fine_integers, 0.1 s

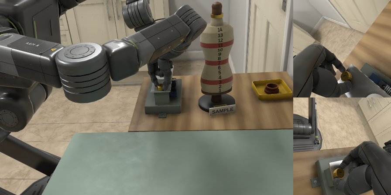R 466 -84 96, 0 0 -100, -73 69 0, 11, tips 15 30 124, 15 67 125, 6 43 74, -10 41 66, -22 39 59. L 465 74 97, 0 1 -100, -40 -92 -1, 10, tips 15 -29 124, 15 -65 125, 7 -44 74, -10 -40 66, -22 -39 59. Base. Camera 559 -919 518, -15 86 -48, 99 11 -10
46566,-8421,9607,12392,-28863,-11,1067,1527,2967,12413,1463,6744,12539,618,4323,7365,-977,4053,6601,-2164,3920,5926,46472,7362,9709,-30706,6330,-40,1018,1524,-2906,12434,1523,-6466,12543,664,-4383,7377,-972,-4032,6616,-2160,-3895,5937,0,0,0

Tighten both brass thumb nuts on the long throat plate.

46516,-8449,9581,9965,-29804,107,782,1527,3267,12413,1428,6697,12532,608,4354,7421,-981,4058,6633,-2145,3925,5945,46516,7390,9715,-30076,8851,-29,670,1524,-3006,12434,1523,-6266,12543,660,-4391,7397,-973,-4036,6630,-2177,-3955,5896,2,-1,-2
